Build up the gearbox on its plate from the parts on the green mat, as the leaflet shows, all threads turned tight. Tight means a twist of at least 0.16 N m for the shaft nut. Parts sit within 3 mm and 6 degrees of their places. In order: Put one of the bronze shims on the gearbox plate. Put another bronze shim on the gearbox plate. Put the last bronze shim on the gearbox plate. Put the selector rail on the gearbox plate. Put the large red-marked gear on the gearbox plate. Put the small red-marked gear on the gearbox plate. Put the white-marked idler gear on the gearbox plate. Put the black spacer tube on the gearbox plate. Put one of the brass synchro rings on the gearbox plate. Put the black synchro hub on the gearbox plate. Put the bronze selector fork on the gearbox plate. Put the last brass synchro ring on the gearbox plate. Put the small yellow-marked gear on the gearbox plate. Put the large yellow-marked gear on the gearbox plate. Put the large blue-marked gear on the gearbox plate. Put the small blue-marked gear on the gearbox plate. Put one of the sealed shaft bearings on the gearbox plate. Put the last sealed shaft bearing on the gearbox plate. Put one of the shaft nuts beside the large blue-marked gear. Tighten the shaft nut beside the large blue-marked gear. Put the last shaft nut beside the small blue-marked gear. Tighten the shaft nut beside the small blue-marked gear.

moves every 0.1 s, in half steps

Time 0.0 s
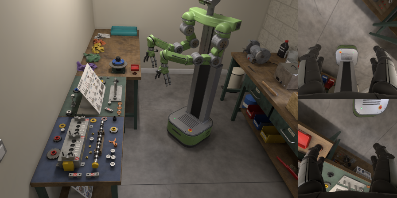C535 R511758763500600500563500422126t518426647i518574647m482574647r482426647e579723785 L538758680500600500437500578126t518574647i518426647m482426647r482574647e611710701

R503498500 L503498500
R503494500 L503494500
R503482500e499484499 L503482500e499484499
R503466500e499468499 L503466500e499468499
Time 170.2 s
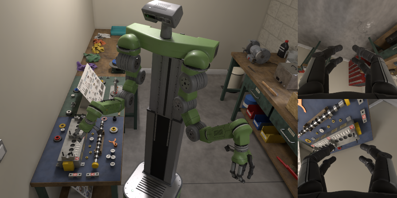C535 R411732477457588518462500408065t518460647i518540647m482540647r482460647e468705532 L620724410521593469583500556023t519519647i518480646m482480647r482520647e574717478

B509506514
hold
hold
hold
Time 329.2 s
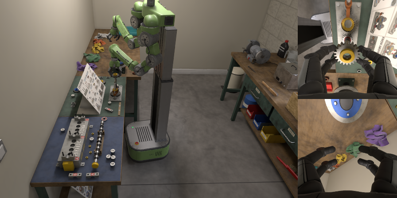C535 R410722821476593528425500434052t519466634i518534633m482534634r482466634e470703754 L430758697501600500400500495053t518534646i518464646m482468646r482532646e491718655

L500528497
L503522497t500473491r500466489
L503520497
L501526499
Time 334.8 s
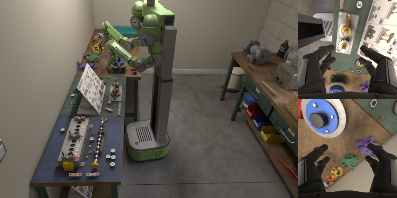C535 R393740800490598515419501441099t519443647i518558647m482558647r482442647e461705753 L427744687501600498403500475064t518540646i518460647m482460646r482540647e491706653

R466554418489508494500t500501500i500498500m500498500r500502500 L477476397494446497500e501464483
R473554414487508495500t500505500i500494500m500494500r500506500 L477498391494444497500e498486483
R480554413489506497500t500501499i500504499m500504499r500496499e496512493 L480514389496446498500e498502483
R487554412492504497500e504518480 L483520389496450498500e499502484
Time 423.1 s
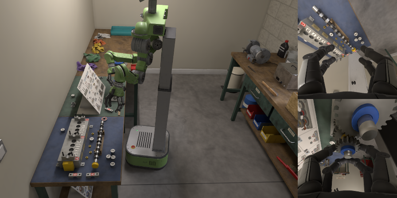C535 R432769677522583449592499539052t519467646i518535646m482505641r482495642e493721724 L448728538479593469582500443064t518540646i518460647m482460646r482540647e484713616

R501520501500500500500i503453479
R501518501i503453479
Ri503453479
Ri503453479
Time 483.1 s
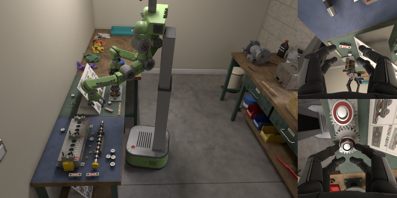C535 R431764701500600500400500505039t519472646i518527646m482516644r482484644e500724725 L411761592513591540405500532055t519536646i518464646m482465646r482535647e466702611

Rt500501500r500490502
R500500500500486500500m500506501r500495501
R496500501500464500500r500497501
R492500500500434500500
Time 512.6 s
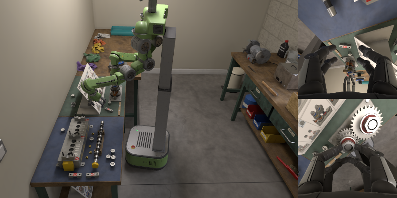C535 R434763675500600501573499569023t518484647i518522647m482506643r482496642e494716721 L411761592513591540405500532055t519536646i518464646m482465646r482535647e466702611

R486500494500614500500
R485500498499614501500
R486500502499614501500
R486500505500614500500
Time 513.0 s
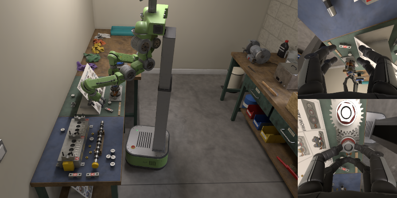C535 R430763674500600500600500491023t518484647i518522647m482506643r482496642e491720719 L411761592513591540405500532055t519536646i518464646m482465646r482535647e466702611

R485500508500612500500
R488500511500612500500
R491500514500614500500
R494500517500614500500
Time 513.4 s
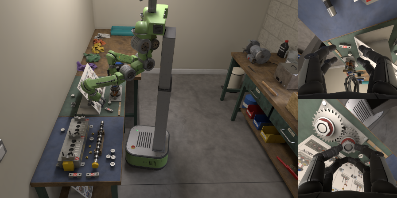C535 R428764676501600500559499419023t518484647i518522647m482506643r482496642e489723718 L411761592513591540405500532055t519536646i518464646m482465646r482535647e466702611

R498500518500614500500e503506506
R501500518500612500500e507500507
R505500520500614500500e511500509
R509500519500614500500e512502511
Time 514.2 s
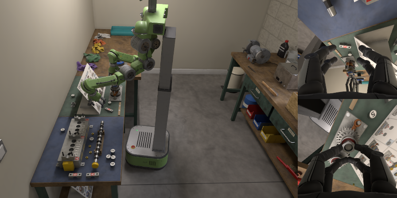C535 R430764683500600499413499451023t518484646i518523647m482506643r482496642e493725721 L411761592513591540405500532055t519536646i518464646m482465646r482535647e466702611

R515500505500590500500
R513500502500566500500
R507500502500536500500t501532482i499451469
R504500502
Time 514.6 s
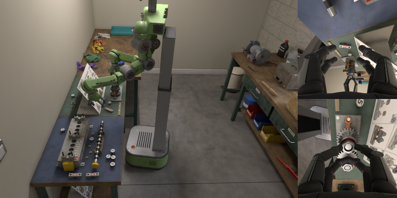C535 R432764683499600499401499490023t518484646i518522647m482506643r482496642e494726722 L411761592513591540405500532055t519536646i518464646m482465646r482535647e466702611

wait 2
Rt500517493i499472489m500482490r500518490
Rt499500500i500499500m500499500r500501500
Rt500499500i500501500m500501500r500499500
Rt500499500i500501500m500501500r500499500
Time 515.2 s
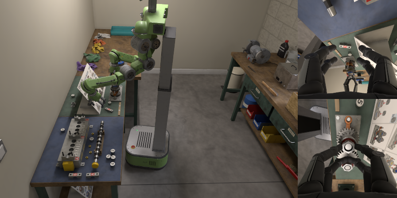C535 R432764683499600499401499490027t518482647i518525647m482508644r482494643e494726722 L411761592513591540405500532055t519536646i518464646m482465646r482535647e466702611

Rt500499499i500501499m500501499r500499499
Rt500498500i500501500m500502500r500498500
Rt500491500i500507500m500513502r500486502
Ri500508500m500516503r500483503
Rt500494500i500505500m500515503r500484503
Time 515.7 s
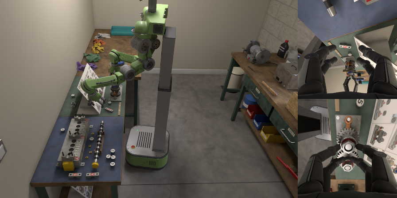C535 R432764683500600499401500490040t518474647i518530647m482517645r482484645e494726722 L411761592513591540405500532055t519536646i518464646m482465646r482535647e466702611

Rt500499500i500500499r500490502
Ri500496500
Ri500495500m500502500r500497500
R500498503500488500500i500496500
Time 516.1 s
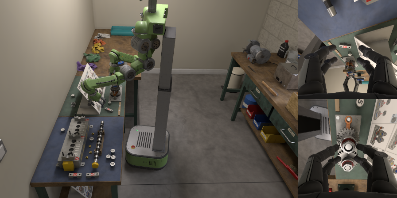C535 R432764683500600500401499490040t518473647i518529647m482526647r482474647e494726722 L411761592513591540405500532055t519536646i518464646m482465646r482535647e466702611

R496498504500464500500m500501500
R491498502500434500500
R487498498500406500500
R486498494500390500500
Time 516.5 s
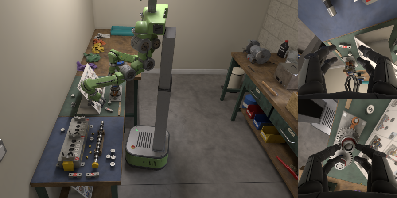C535 R430764683500600500415500447038t518473647i518528647m482526647r482473646e493724721 L411761592513591540405500532055t519536646i518464646m482465646r482535647e466702611

R488498489500384500500
R492498488501384501500
R494498487500384500500
R498498486500384500500
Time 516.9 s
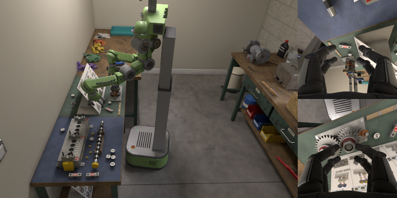C535 R427764680501600500486500401038t518473647i518527647m482526647r482473646e490720719 L411761592513591540405500532055t519536646i518464646m482465646r482535647e466702611

R501498486499382501500
R505500485499382501500
R509500486500384500500
R513498488500384500500
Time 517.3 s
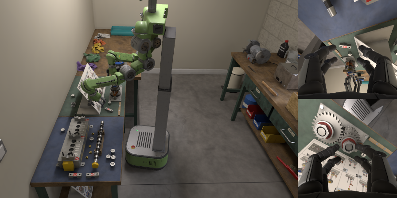C535 R428764676500600500567500425038t518473647i518527647m482526647r482473646e490717719 L411761592513591540405500532055t519536646i518464646m482465646r482535647e466702611

R515498489500384500500
R516498494500384500500
R517498498499384501500
R520498501499382501500
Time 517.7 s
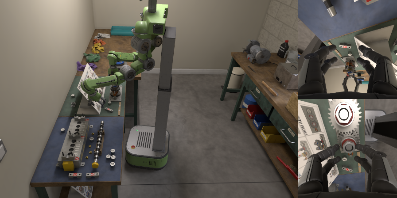C535 R431763674500600500600500503038t518473647i518527647m482526647r482473646e492713719 L411761592513591540405500532055t519536646i518464646m482465646r482535647e466702611

R521500505500384500500
R518498508500384500500
R515498511500384500500
R515500513500384500500
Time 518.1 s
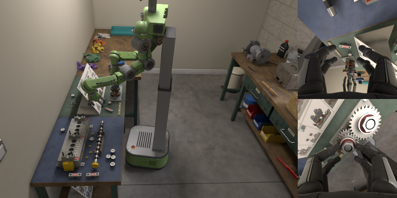C535 R434763676500600500562500578038t518473647i518527647m482526647r482473646e495710722 L411761592513591540405500532055t519536646i518464646m482465646r482535647e466702611

R512500516500384500500
R509498519500382500500e512490511
R505498520500382500500e510502508
R501498518500396500500e507500505
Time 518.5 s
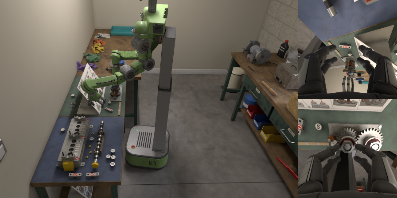C535 R436763679500600500480500598038t518473647i518527647m482526647r482473646e498708724 L411761592513591540405500532055t519536646i518464646m482465646r482535647e466702611

R499500514500420500500e503502503
R500498508500450500500e501506501
R501498504500478500500
hold
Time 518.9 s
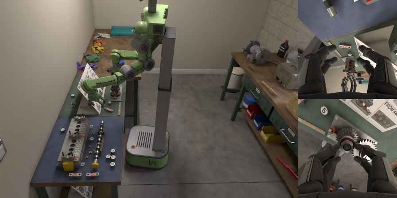C535 R435763681500600500442500582038t518473647i518527647m482526647r482473646e499709724 L411761592513591540405500532055t519536646i518464646m482465646r482535647e466702611

hold
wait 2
Rt500506500i500494500m500494500r500505500
R501500501t500512500i500489500m500489500r500511500
Rt500513500i500488500m500488500r500512500
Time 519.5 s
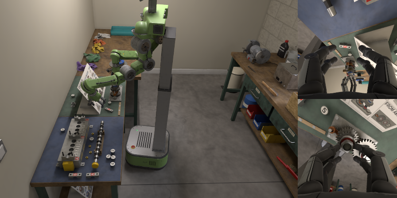C535 R435763681500600500443500582029t518478647i518523647m482522647r482477646e498709724 L411761592513591540405500532055t519536646i518464646m482465646r482535647e466702611

Rt500503500i500489500m500489500r500511500
Rt500513494i500482492m500486493r500514494
Rt500525487i500465481m500472483r500527484
Rt500535480i500455470m500465474r500535475
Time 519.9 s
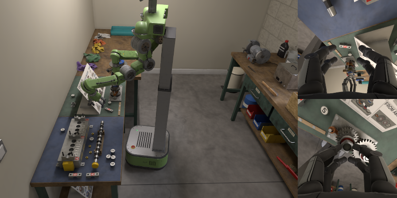C535 R435763681500600500443500582024t518480647i518520647m482505642r482494642e498709724 L411761592513591540405500532055t519536646i518464646m482465646r482535647e466702611

Rt500534481m500473481r500527481
R503498500499512501500t500535480i500454470m500472481r500529481
R506498497499534501500t500535481
R507498493500564500500
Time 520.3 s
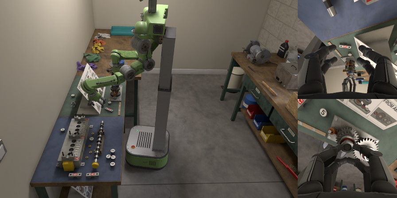C535 R436763680500600500452500588023t518481646i518520647m482504640r482495641e499710724 L411761592513591540405500532055t519536646i518464646m482465646r482535647e466702611

R506498489500594500500
R504498486500610500500
R499498484500614500500
R498498486500616500500
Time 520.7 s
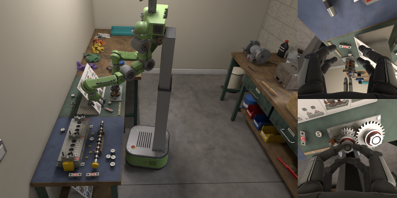C535 R436763677500600500526500597023t518481646i518520647m482504640r482495641e497713723 L411761592513591540405500532055t519536646i518464646m482465646r482535647e466702611

R494498487499616501500
R491498490499616501500
R489498491500616500500
R486498494500616500500
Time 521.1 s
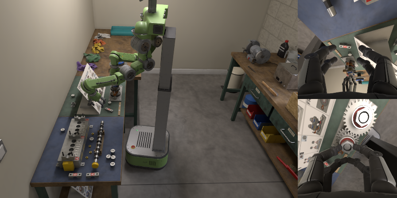C535 R433763674500600500590500543023t518481646i518520647m482504640r482495641e493718720 L411761592513591540405500532055t519536646i518464646m482465646r482535647e466702611

R486498499500616500500
R486498502500614500500
R486498505500614500500
R487498509500616500500
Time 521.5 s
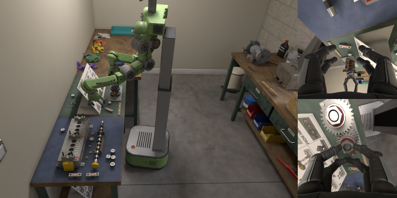C535 R430763674500600500592500460023t518481646i518520647m482504640r482495641e490721718 L411761592513591540405500532055t519536646i518464646m482465646r482535647e466702611

R489498512500616500500
R491498514501614501500
R495498515501614501500e499502501
R498498518500616500500e503496506
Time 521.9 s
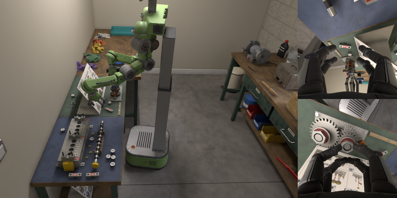C535 R427763677500600501529501404023t518481647i518520647m482504640r482495641e489724718 L411761592513591540405500532055t519536646i518464646m482465646r482535647e466702611

R501498518500616500500e505496506
R505498517500616500500e507500507
R508498517500616500500e510500508
R512498516500614500500e510500508
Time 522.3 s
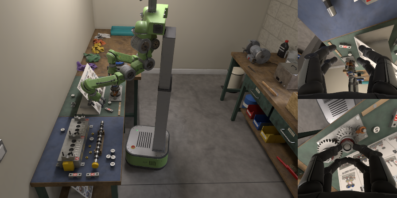C535 R428763681500600500447500415023t518481647i518520647m482504640r482495641e490724719 L411761592513591540405500532055t519536646i518464646m482465646r482535647e466702611

R515498513500614500500e514500509
R514498509500604500500e511500506
R512498508500580500500e508502506
R510498505500550500500
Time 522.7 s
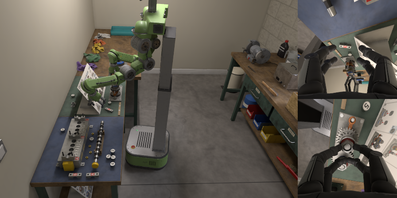C535 R431763683500600500404500473023t518481646i518520647m482504640r482495641e493724721 L411761592513591540405499532055t519536646i518464646m482465646r482535647e466702611

R504498502500522500500
hold
hold
Rt500527487i499463480m500478487r500522486
Rt500510496i500486495m500492496r500508496
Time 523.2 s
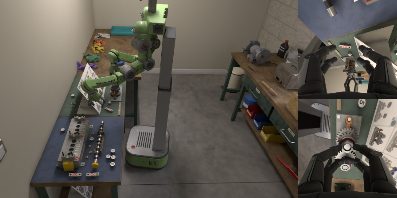C535 R431763683500600500402500483024t518480647i518520647m482505641r482494642e493725721 L411761592513591540405500532055t519536646i518464646m482465646r482535647e466702611

Rt500499500i500500501m500500501r500500501
Rt500499500i500501500m500501500r500499500
Rt500499500i500502500m500501500r500499500
R503500503t500499499i500502499m500502499r500499499
Rt500496500i500505500m500508501r500492501
Rt500493500i500506500m500514503r500486503
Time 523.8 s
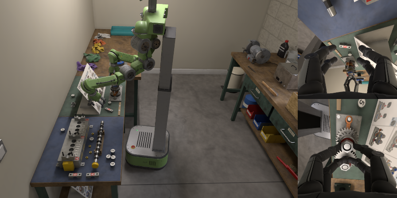C535 R431763683500600500402500483031t518477647i518523647m482509641r482491642e493724721 L411761592513591540405500532055t519536646i518464646m482465646r482535647e466702611

Rt500495500i500504500m500515504r500485504
Rt500499500m500512504r500488503
R501500501500498500500m500508503r500493502
R500500500500478500500m500505501r500496501
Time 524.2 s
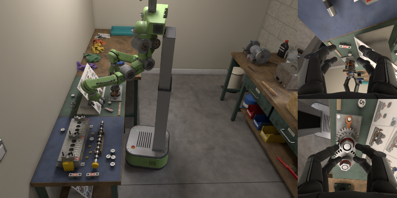C535 R431763683500600500402501482039t518473647i518527647m482524646r482476646e493724721 L411761592513591540405500532055t519536646i518464646m482465646r482535647e466702611

R496498498500454500500
R492498497500424500500
R489498494500404500500r500499500
R491498490499394501500
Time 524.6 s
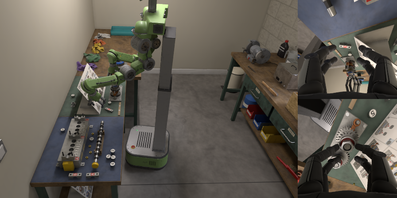C535 R429763682501600501423501436038t518473647i518527647m482527646r482474646e491722720 L411761592513591540405500532055t519536646i518464646m482465646r482535647e466702611

R492500488499392501500
R496500487500390500500
R499498487500392500500
R502498485500392500500
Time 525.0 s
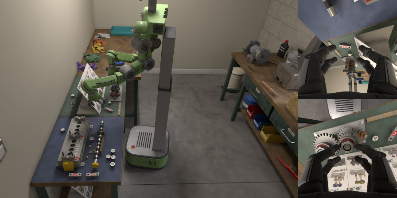C535 R427763679500600500494500400038t518473647i518527647m482527646r482474647e490719719 L411761592513591540405500532055t519536646i518464646m482465646r482535647e466702611

R505498485500392500500
R509500486500392500500
R512500489500392500500
R513498491499392501500
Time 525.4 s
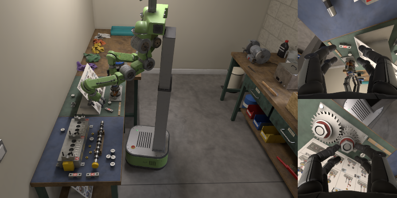C535 R428763675500600501568501427038t518473647i518527647m482527646r482473647e490716718 L411761592513591540405500532055t519536646i518464646m482465646r482535647e466702611

R517498492499392501500
R519498497500392500500
R518500499500390500500
R518500502500390500500
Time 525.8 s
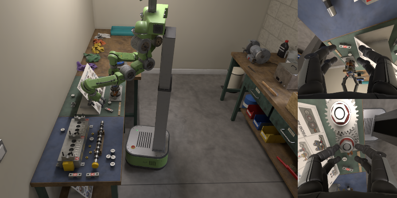C535 R432763674500600500600500499038t518473647i518527647m482527646r482473647e493713720 L411761592513591540405500532055t519536646i518464646m482465646r482535647e466702611

R518500505500392500500
R517498509500392500500
R515498513500392500500
R512498513500392500500
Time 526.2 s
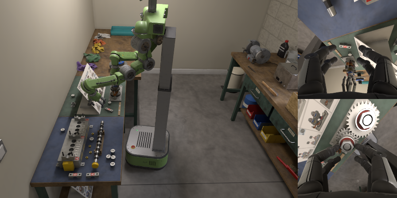C535 R435763675500600500570500572038t518473647i518527647m482527646r482473647e496710722 L411761592513591540405500532055t519536646i518464646m482465646r482535647e466702611

R509498516500392500500
R508500517500392500500e511492509
R503500519500392500500e510502508
R499498517500392500500e505502506
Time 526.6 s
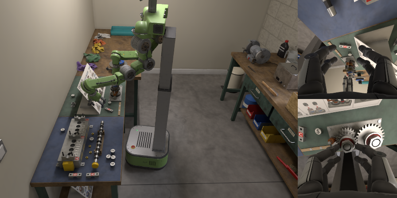C535 R436763679500600500496500600038t518473647i518527647m482527646r482473647e498708724 L411761592513591540405500532055t519536646i518464646m482465646r482535647e466702611

R499498517500394500500e503502503
R496500514500414500500e501498501
R498500510500438500500e500496500
R500498506500466500500
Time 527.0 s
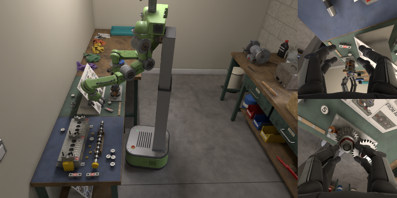C535 R435763681500600500437500578038t518473647i518527647m482527646r482473647e499708724 L411761592513591540405500532055t519536646i518464646m482465646r482535647e466702611

hold
hold
Rt500503500i500497500m500498500r500503500
Rt500509500i500491500m500492500r500508500
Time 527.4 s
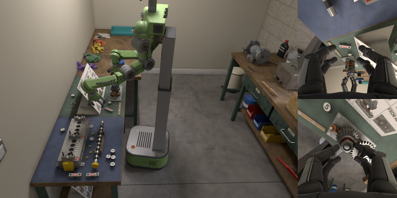C535 R435763681500600500433500575035t518475647i518526647m482526646r482475647e499708724 L411761592513591540405500532055t519536646i518464646m482465646r482535647e466702611

Rt500512500i500487500m500489500r500512500
Rt500512500i500487500m500489500r500512500
Rt501506498i500491497m500494498r500507498
Rt501519491i500473487m500479490r500521489
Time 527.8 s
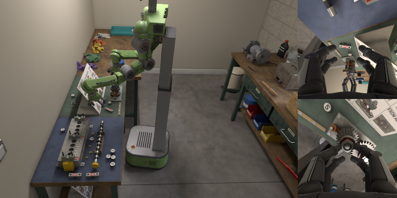C535 R435763681500600500434500575025t518480648i518521648m482514645r482487646e499707724 L411761592513591540405500532055t519536646i518464646m482465646r482535647e466702611

Rt500530483i500458474m500467479r500533478
Rt500534481i500454470m500466478r500533477
R501498501500504500500t500536480i500453469m500471481r500529481
R504498499499522501500i500453470r500528482
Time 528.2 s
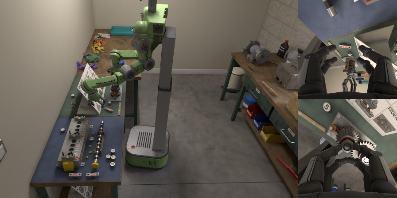C535 R435763681501600500436500577023t518481647i518520647m482505641r482496640e499708724 L411761592513591540405500532055t519536646i518464646m482465646r482535647e466702611

R504498496499546501500
R506498492500574500500r500528481
R505498487500596500500
R504498486500608500500
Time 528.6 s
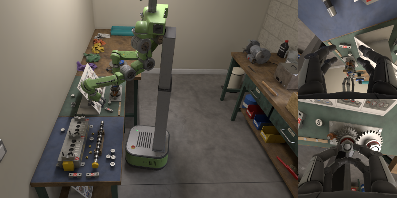C535 R436764679500600500489500599023t518481647i518520647m482506641r482496641e498710724 L411761592513591540405500532055t519536646i518464646m482465646r482535647e466702611

R501498486500610500500
R498498486500610500500
R494498487501610501500
R491498490501608501500
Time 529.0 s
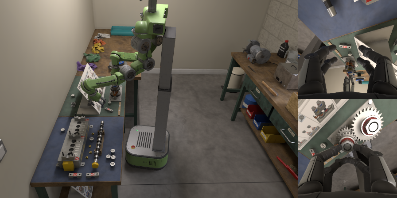C535 R435764675500600500565500576023t518481647i518520647m482506641r482496641e496715722 L411761592513591540405500532055t519536646i518464646m482465646r482535647e466702611

R490498492499608501500
R487498495499610501500
R486498496500610500500
R487498501500608500500
